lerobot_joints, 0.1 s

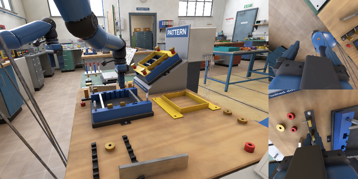R joints -22 22 60 0 -81 58, 522 -38 58, 0 0 -100, -58 -81 0, 17. L joints 18 -13 122 0 -110 -18, 337 299 175, 0 0 -100, 0 -100 0, 94. Torso joints 845. Base. Camera -64 -588 313, 74 58 -34, 60 -80 -4
{"right_j1.pos": -21.9, "right_j2.pos": 21.7, "right_j3.pos": 59.7, "right_j4.pos": -0.1, "right_j5.pos": -81.4, "right_j6.pos": 57.6, "right_grip.pos": 18, "left_j1.pos": 18.0, "left_j2.pos": -12.5, "left_j3.pos": 122.1, "left_j4.pos": 0.1, "left_j5.pos": -109.5, "left_j6.pos": -18.0, "left_grip.pos": 100, "t1.pos": 845.0, "forward.pos": 0.0, "left.pos": 0.0, "turn_left.pos": 0.0}

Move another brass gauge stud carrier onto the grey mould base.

{"right_j1.pos": -21.9, "right_j2.pos": 21.6, "right_j3.pos": 59.8, "right_j4.pos": -0.1, "right_j5.pos": -81.5, "right_j6.pos": 57.6, "right_grip.pos": 0, "left_j1.pos": 18.0, "left_j2.pos": -12.5, "left_j3.pos": 122.2, "left_j4.pos": 0.1, "left_j5.pos": -109.5, "left_j6.pos": -18.0, "left_grip.pos": 100, "t1.pos": 845.0, "forward.pos": 0.1, "left.pos": -0.2, "turn_left.pos": 0.0}
